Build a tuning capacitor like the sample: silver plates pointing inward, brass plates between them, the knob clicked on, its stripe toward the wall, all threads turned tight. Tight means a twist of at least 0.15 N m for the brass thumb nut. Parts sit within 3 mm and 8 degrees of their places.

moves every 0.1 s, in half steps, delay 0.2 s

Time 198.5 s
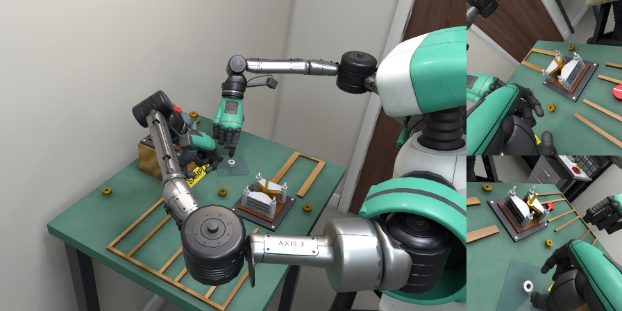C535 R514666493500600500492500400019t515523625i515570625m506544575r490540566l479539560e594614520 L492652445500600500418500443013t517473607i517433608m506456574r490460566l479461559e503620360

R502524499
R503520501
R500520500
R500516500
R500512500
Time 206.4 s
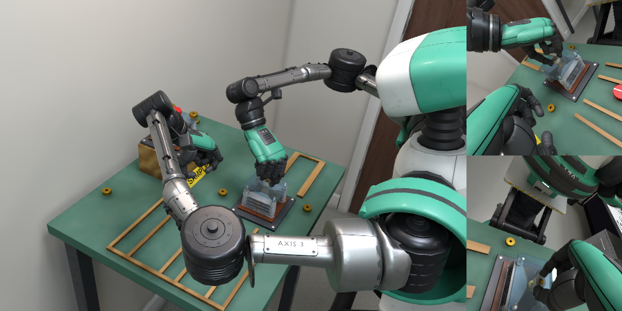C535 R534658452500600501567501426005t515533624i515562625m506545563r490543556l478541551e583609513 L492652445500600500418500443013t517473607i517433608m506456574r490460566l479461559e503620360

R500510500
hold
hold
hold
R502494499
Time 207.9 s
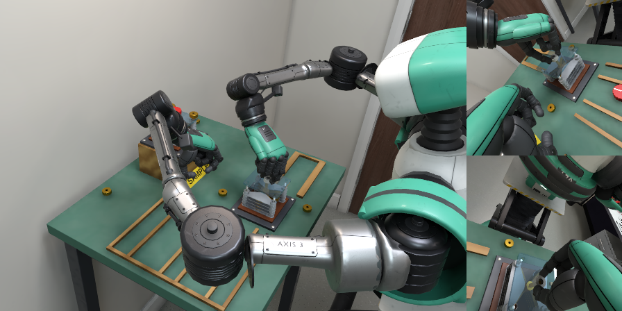C535 R534655452499600501567501426005t515533624i515562625m506545563r490543556l478541551e583607513 L492652445500600500418500443013t517473607i517433608m506456574r490460566l479461559e503620360

hold
R500502500499500498500
R500506500500498496500
R500508500500496494500
R500508500
R500510500
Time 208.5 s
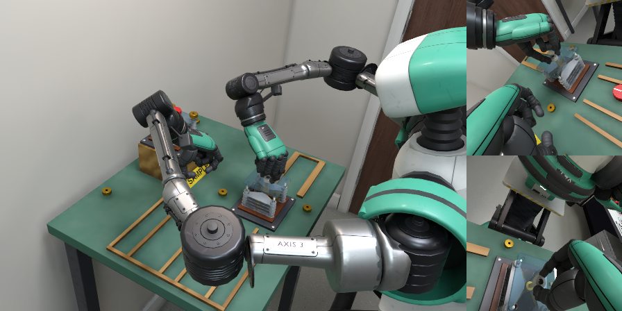C535 R534655452502600501567500426005t515533624i515562625m506545563r490543556l478541551e582608512 L492652445500600500418500443013t517473607i517433608m506456574r490460566l479461559e503620360

R500510500
R500510500
R500510500
R500510500t501511497
R500510500
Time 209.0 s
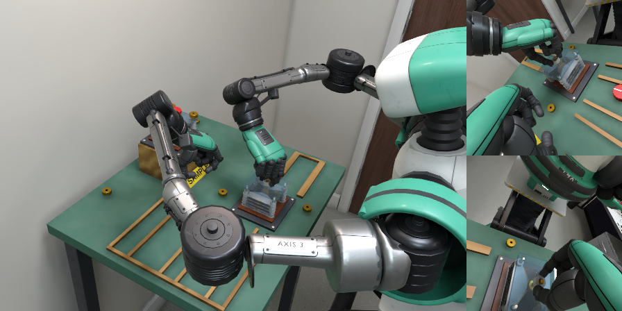C535 R534658452503600500568498427005t515533624i515562625m506545563r490543556l478541551e582610512 L492652445500600500418500443013t517473607i517433608m506456574r490460566l479461559e503620360

R500508500
R500498500
hold
Rt500513496i501491497
hold
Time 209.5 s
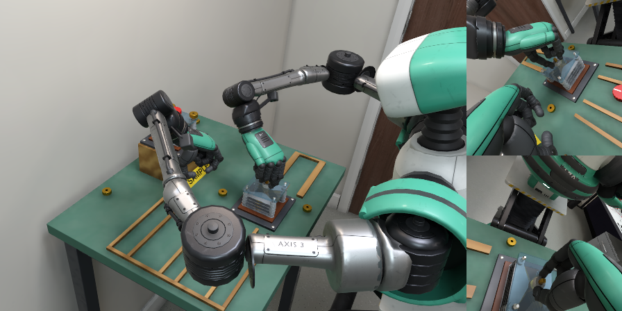C535 R534659452503600500568498427006t515532624i515561625m506545563r490543556l478541551e581610512 L493652445500600500418500443013t517473607i517433608m506456574r490460566l479461559e503620360

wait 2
Rt501510497i501493498
R502500499t500504499i500497499
Rt500499500i500501500
Rt500499500i500501500
Rt500498500i500502500
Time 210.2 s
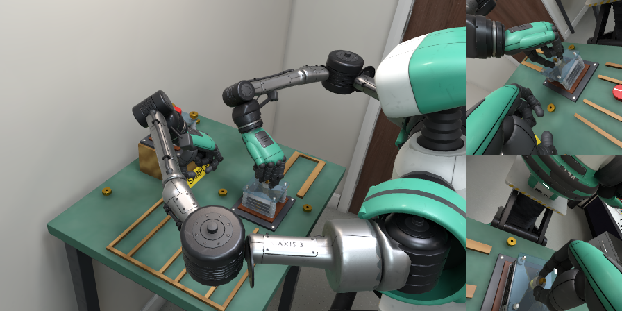C535 R534659452503600500568498427007t514532624i515562625m506545563r490543556l478541551e582610512 L492652445500600500418500443013t517473607i517433608m506456574r490460566l479461559e503620360

Rt500498500i500503500
Rt500494500i500506500m500500501r500499501l500500501
Rm500499505r500498504
Rt501496500m500500506r500499503l501498505
Rm500500506r500499506l500499503
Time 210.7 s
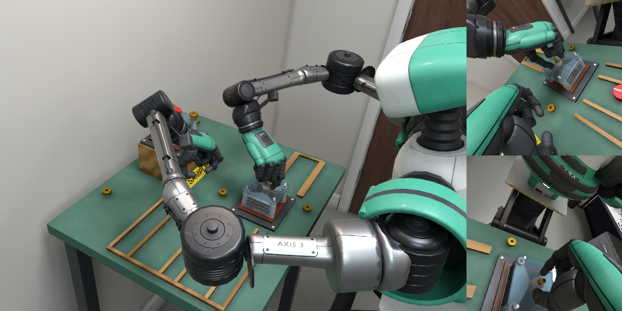C535 R534659452503600500568498427015t514526624i515568625m506545564r490542557l478541552e582610512 L492652445500600500418500443013t517473607i517433608m506456574r490460566l479461559e503620360

Rm500500503l501497504
Rm500500502r500500502l501498503
Rm500500502r500500502l501499503
Rm500500502r500500502
Rm500500502
R500498500t500497500i500503500m500500502r500500502l500501501
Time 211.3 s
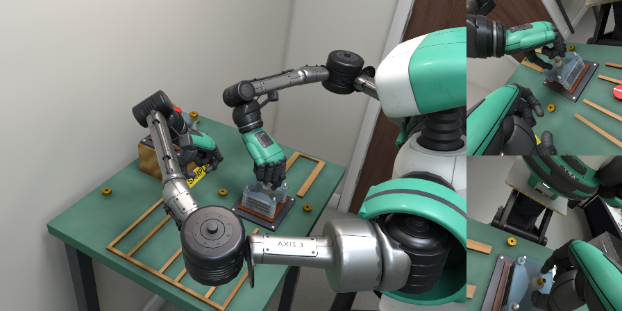C535 R534659452503600500568498427017t515525624i515569625m506544571r490541564l479538558e582610512 L492652445500600500418500443013t517473607i517433608m506456574r490460566l479461559e503620360

R500488500500502500500t500492500i500508500m500500502
R499476498500504500500t500492500r500499501
R493476486500520500500m500500501l500500501
R486486469500540500500
R480496458500554500500e512492508
R476502453501560502500e508488505
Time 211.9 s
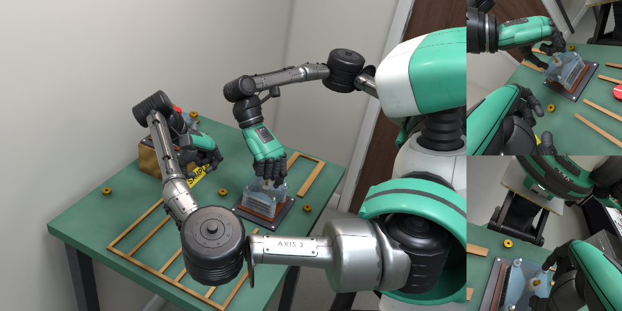C535 R533655450503600500560499420029t515517624i515577625m506544574r490540566l479539559e582609512 L492652445500600500418500443013t517473607i517433608m506456574r490460566l479461559e503620360

R475506450501564502500e508490505
R476510447499564503500e508490505
R476514447498564501500e508484504
R474514448498564501500e501478497
R473516446499564503500e496470491
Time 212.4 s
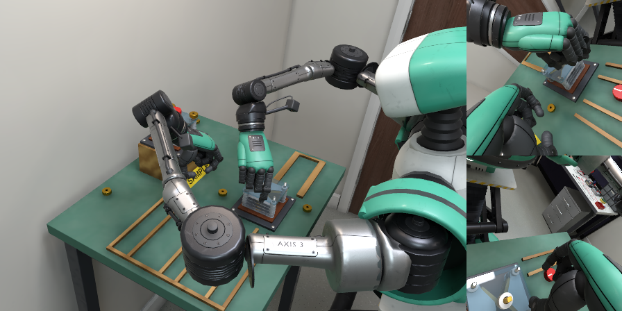C535 R527657437502600500509500400029t515516624i515577625m506544574r490540566l479539560e584605513 L492652445500600500418500443013t517473607i517433608m506456574r490460566l479461559e503620360

R474520443499562503500e489460481
R476522447499556503500
R481524454501548502500
R485518465501534502500
R491514476500522500500
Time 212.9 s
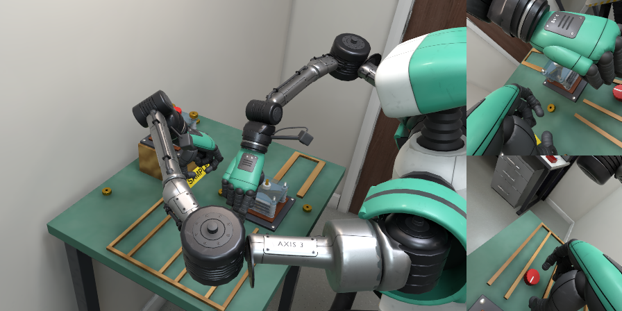C535 R519662424501600500456500410029t515516624i515577625m506544574r490540566l479539560e580595507 L493652445500600500418500443013t517473607i517433608m506456574r490460566l479461559e503620360

R496508489
R499502498499504503500
hold
hold
R499506498
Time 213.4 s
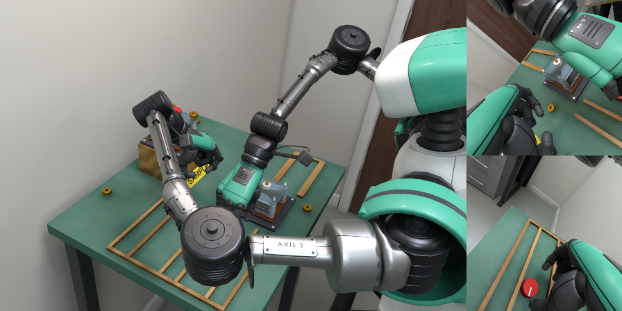C535 R517664420500600500443500418029t515516624i515577625m506544574r490540566l479539560e579592504 L492652445500600500418500443013t517473607i517433608m506456574r490460566l479461559e503620360

R497514499502500499500
R496524501
R496530501
R498528501e491508493
R498524501e494506496
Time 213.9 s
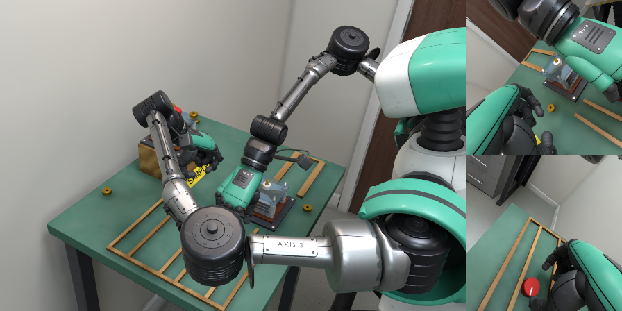C535 R517668420500600500443500418029t515516624i515577625m506544574r490540566l479539560e577594503 L492652445500600500418500443013t517473607i517433608m506456574r490460566l479461559e503620360

R500522500e494506496
R500522500e495508498
R499514498e497502499
R500512500e497504499
Re497504499
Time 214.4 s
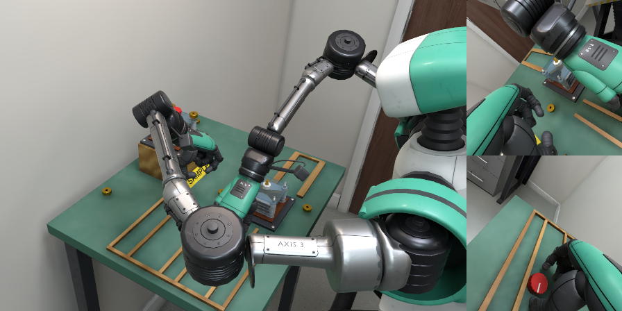C535 R516674420500600500443500418029t515516624i515577625m506544574r490540566l479539560e576595502 L492652445500600500418500443013t517473607i517433608m506456574r490460566l479461559e503620360

hold
hold
Rt500503500i499498500
Rt500506500i499496500
Ri500496500
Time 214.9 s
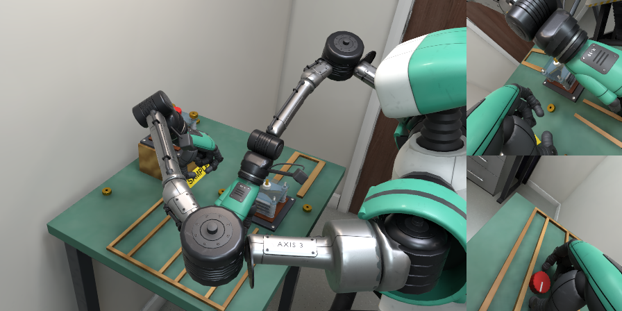C535 R516676420500600500443500418029t515516624i515577625m506544574r490540566l479539560e576596502 L492652445500600500418500443013t517473607i517433608m506456574r490460566l479461559e503620360

Rt500505500i500496500
Rt500504500i500496500
Rt500504500i500496500
Rt500504500i500496500
Rt500499500i500501500
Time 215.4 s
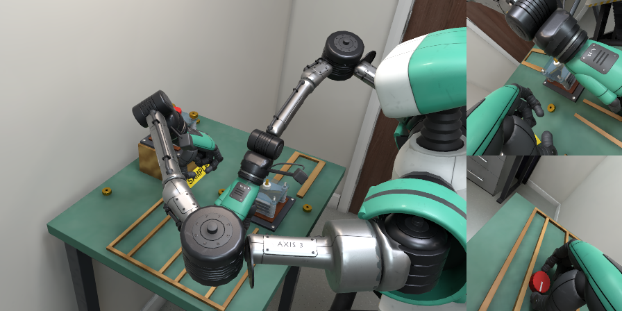C535 R516676420500600500443500418019t515524624i515571625m506544574r490540566l479539560e576596502 L492652445500600500418500443013t517473607i517433608m506456574r490460566l479461559e503620360

Rt500506499i501494499l500500499
Rt501512497i502488497m500500497r500500497l501500497
Rt501517495i502483496
R500492500m500500497r500500497
R500482500t502516496i502484496m500500497r500500497l501500497
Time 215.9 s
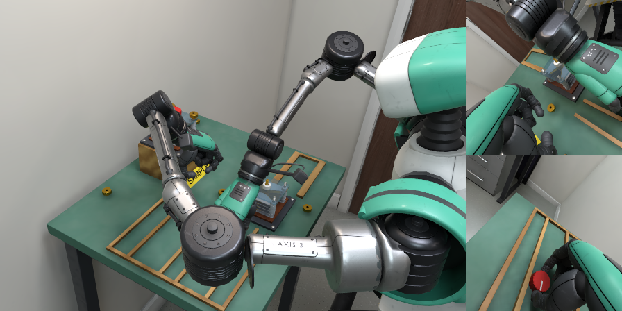C535 R516676420500600500443500418016t515526624i516570625m506544572r490540564l479539558e576596502 L492652445500600500418500443013t517473607i517433608m506456574r490460566l479461559e503620360

R502472499m500500497
R502470499m500500497r500500497
R500472500m500500497r500500497l500500498
R500480500
Rm500500497r500501498l500501498
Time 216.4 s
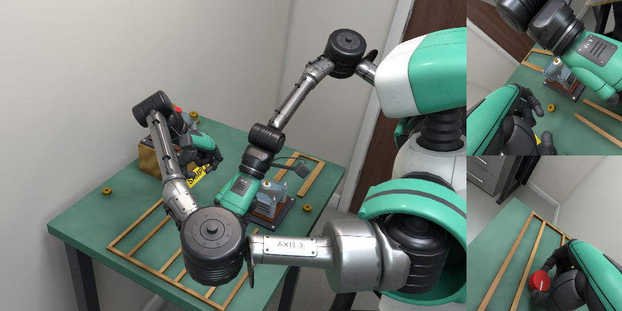C535 R516670420500600500443500418016t515526624i516569625m507544568r491540560l480539555e577594503 L492652445500600500418500443013t517473607i517433608m506456574r490460566l479461559e503620360

R500496500
hold
Rm500501498r499501499l500501499
R502498499
R504490505500494500500
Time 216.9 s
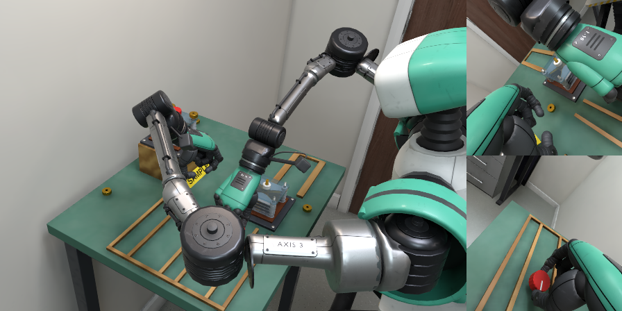C535 R516668420500600500443500418016t515526624i516569625m507545563r490541557l479541552e577594503 L492652445500600500418500443013t517473607i517433608m506456574r490460566l479461559e503620360

R507480512500484500500r500501499l500501499e510512515
R511470524498468501500e517528528
R516460532499456503500e518540532
R520460537499446503500r500501499e514544527
R521462539498442501500e509538518
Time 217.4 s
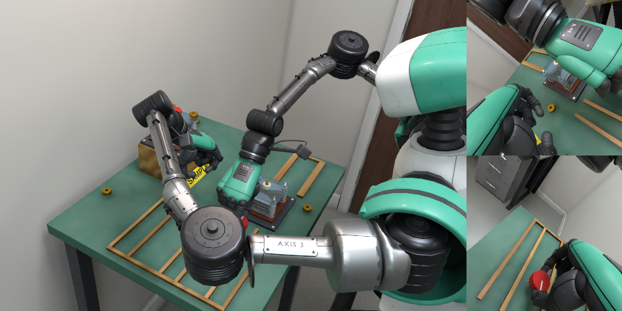C535 R519662424499600500462499408016t515526624i516569625m507545563r490542556l478542551e581599508 L493652445500600500418500443013t517473607i517433608m506456574r490460566l479461559e503620360

R521466539498440501500e504530509
R521472539498440501500e496524501
R521476539498438501500e492518496
R522480541500438500500e489514493
R522482541500440500500e485508489
